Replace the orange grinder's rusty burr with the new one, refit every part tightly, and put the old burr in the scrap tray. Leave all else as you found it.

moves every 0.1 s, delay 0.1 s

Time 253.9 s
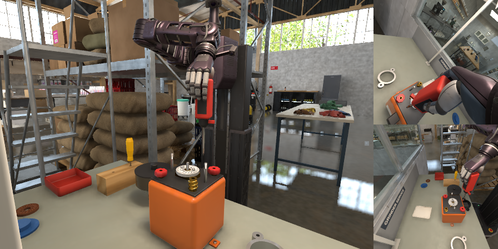C510 R516508389500600500470500405036t513512605i517560606m502560605r490560602l477554592e466453449

Rt502539486i499478493m501487495
Rt501531491i499482495m501489496r501497499
Rt499523495i501487497m501491497r501498500
Rt499519497i501489498m501493498r501499500
Rt499515498i501491498m501494498
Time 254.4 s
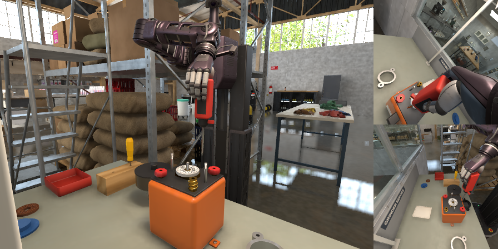C510 R516508389500600500470500405036t514512605i516561606m502560605r490560602l477554592e466453449

Ri500492498
Rt499522496i500489498m501493498
Rt500532492i500484496m500490497r500497499
Rt503544483i500477492m500486495r500495499
Rt504547480i500475491m501485494
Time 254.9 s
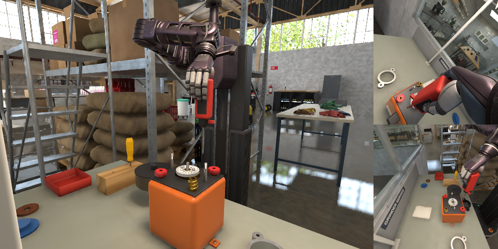C510 R516508389500600500470500405037t513511605i517560606m503560605r490560602l477554592e466453449

Rm501485494
Rt503543482i500476491
Rt502539486i499478493m500487495
R499498498t501531491i499482495m501489496r500497499
R494499489t500524494i499486496m501491497r500498500
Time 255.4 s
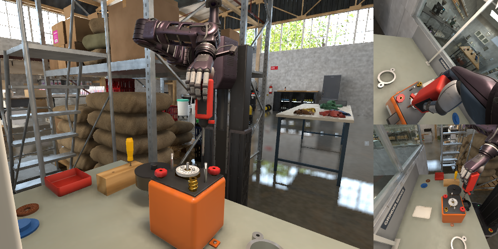C510 R516508389500600500470500405036t514512605i518561606m503560605r490560602l477554592e466453449

R489500479t499519497i499489498m501493498
R486500473t499515498i499491498r500499500
R487502474t500518497r500498499
R491507483t501526495i500487497m500492497r500497499
R495509491499500500500t502536490i500482495m500489496r501496499
